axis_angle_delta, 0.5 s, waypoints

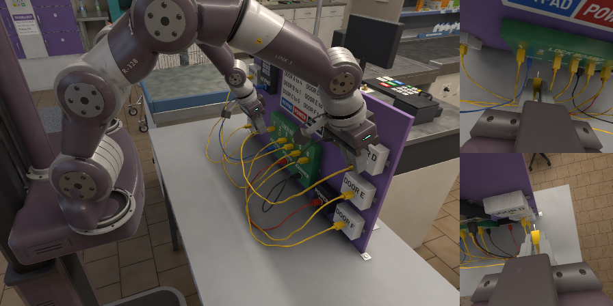R 573 -318 1181, 43 0 -90, -1 -100 0, 16. L 567 108 1049, 42 -1 -91, 1 -100 1, 16. Base. Camera 149 -696 1537, 30 78 -55, 93 -36 0

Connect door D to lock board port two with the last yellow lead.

right position: 0.6 0.3 -0.8; rotation: 0.07 0.24 0.97 1.0; gripper: 0.0
left position: 0.7 0.0 -0.8; rotation: 0.73 0.04 -0.69 1.3; gripper: 0.0
base: 0.0 0.0 0.0
